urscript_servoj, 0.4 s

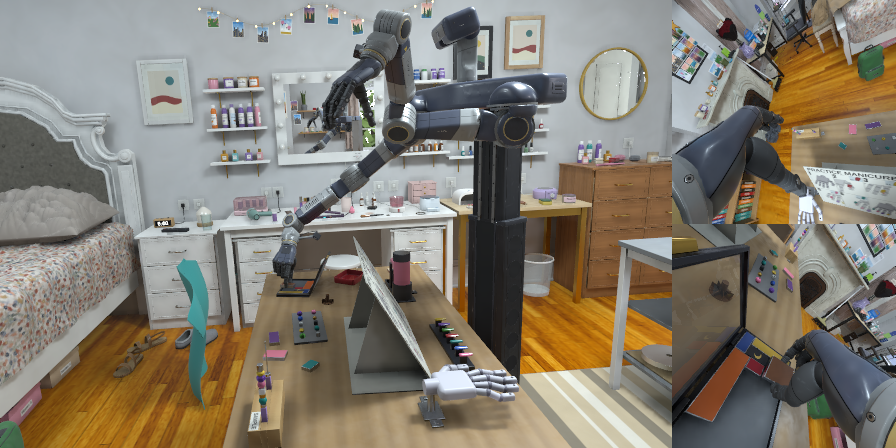R joints 61 55 -98 29 131 -55 -111, 504 -422 37, 13 4 -99, 62 78 11, 21, tips 15 22 124, 15 72 125, 7 45 63, -10 43 56, -22 42 51. L joints -36 98 46 77 -63 -105 -31, 569 167 602, 0 0 -100, -100 0 0, 96, tips 15 12 123, 21 -106 124, 4 -106 125, -13 -107 122, -28 -104 102. Torso joints 722. Base. Camera 1115 1052 595, -48 -85 -21, -87 50 -5
servoj([1.0634, 0.9528, -1.7034, 0.5002, 2.2864, -0.9552, -1.9338]) # right
rq_move(198) # right
set_thumb([0.015, 0.022, 0.124]) # right
set_index([0.015, 0.072, 0.125]) # right
set_middle([0.007, 0.045, 0.063]) # right
set_ring([-0.010, 0.043, 0.056]) # right
set_little([-0.022, 0.042, 0.051]) # right
servoj([-0.6317, 1.7176, 0.7976, 1.3461, -1.1082, -1.8297, -0.5349]) # left
rq_move(0) # left
set_thumb([0.015, 0.012, 0.123]) # left
set_index([0.021, -0.106, 0.124]) # left
set_middle([0.004, -0.106, 0.125]) # left
set_ring([-0.013, -0.107, 0.122]) # left
set_little([-0.028, -0.104, 0.102]) # left
set_torso([0.722])
set_base([0.000, 0.000, 0.0000])

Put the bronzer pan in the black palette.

servoj([1.0469, 0.9393, -1.6884, 0.4807, 2.2858, -0.9334, -1.9525]) # right
rq_move(238) # right
set_thumb([0.016, 0.030, 0.122]) # right
set_index([0.016, 0.064, 0.124]) # right
set_base([0.000, 0.000, 0.0001])
